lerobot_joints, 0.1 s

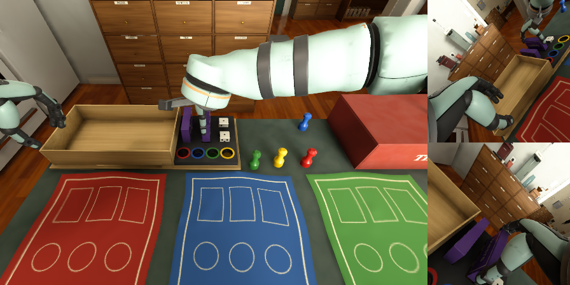R joints 128 36 -100 89 -133 75 -109, 645 25 72, 7 3 -100, 100 -1 7, 81, tips 13 -8 104, 18 92 102, 3 90 105. L joints 64 99 -15 129 116 -92 73, 494 278 171, 0 0 -100, -98 17 0, 35, tips 12 -15 104, 18 -63 106, 3 -63 105. Torso joints 93. Base. Head 0 28. Camera 267 2 400, 66 0 -75, 0 -100 0
{"right_j1.pos": 128.3, "right_j2.pos": 36.2, "right_j3.pos": -100.3, "right_j4.pos": 88.7, "right_j5.pos": -132.5, "right_j6.pos": 74.8, "right_j7.pos": -109.4, "right_grip.pos": 100, "right_thumb_x.pos": 13.2, "right_thumb_y.pos": -7.6, "right_thumb_z.pos": 103.5, "right_index_x.pos": 17.8, "right_index_y.pos": 92.1, "right_index_z.pos": 102.4, "right_middle_x.pos": 3.4, "right_middle_y.pos": 89.6, "right_middle_z.pos": 105.3, "left_j1.pos": 63.9, "left_j2.pos": 98.6, "left_j3.pos": -14.9, "left_j4.pos": 128.6, "left_j5.pos": 115.6, "left_j6.pos": -92.1, "left_j7.pos": 73.1, "left_grip.pos": 44, "left_thumb_x.pos": 12.2, "left_thumb_y.pos": -15.1, "left_thumb_z.pos": 104.3, "left_index_x.pos": 17.8, "left_index_y.pos": -63.2, "left_index_z.pos": 105.6, "left_middle_x.pos": 3.4, "left_middle_y.pos": -62.8, "left_middle_z.pos": 104.9, "t1.pos": 92.8, "forward.pos": 0.0, "left.pos": 0.0, "turn_left.pos": 0.0, "pan.pos": 0.1, "tilt.pos": 28.0}

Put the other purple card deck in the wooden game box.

{"right_j1.pos": 127.8, "right_j2.pos": 36.0, "right_j3.pos": -100.5, "right_j4.pos": 88.6, "right_j5.pos": -133.0, "right_j6.pos": 74.4, "right_j7.pos": -108.9, "right_grip.pos": 88, "right_thumb_x.pos": 11.2, "right_thumb_y.pos": 0.8, "right_thumb_z.pos": 104.6, "right_index_x.pos": 16.9, "right_index_y.pos": 78.5, "right_index_z.pos": 106.3, "right_middle_x.pos": 4.1, "right_middle_y.pos": 76.6, "right_middle_z.pos": 106.3, "left_j1.pos": 64.0, "left_j2.pos": 98.4, "left_j3.pos": -15.0, "left_j4.pos": 128.5, "left_j5.pos": 115.6, "left_j6.pos": -92.3, "left_j7.pos": 73.2, "left_grip.pos": 44, "left_thumb_x.pos": 12.3, "left_thumb_y.pos": -15.2, "left_thumb_z.pos": 104.3, "left_index_x.pos": 17.8, "left_index_y.pos": -63.9, "left_index_z.pos": 105.5, "left_middle_x.pos": 3.5, "left_middle_y.pos": -62.0, "left_middle_z.pos": 104.9, "t1.pos": 92.8, "forward.pos": -0.1, "left.pos": 0.0, "turn_left.pos": 0.0, "pan.pos": 0.1, "tilt.pos": 28.0}
